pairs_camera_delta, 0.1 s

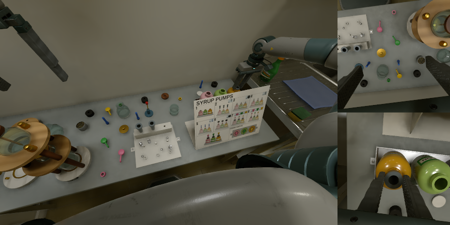R 447 -168 772, 0 57 82, -98 17 -12, 36. L -354 -85 311, 0 57 82, -97 21 -15, 128. Base. Head -15 55. Camera 1488, 0 -57 -82

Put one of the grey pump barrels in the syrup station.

R: position x=-1 y=+1 z=+1 rotation rx=-0.1 ry=+0.0 rz=+0.0 grip=+16 | L: position x=+0 y=+0 z=+0 | base forward=+0 left=+0 turn_left=+0.0 | head pan=-0.1 tilt=+0.0
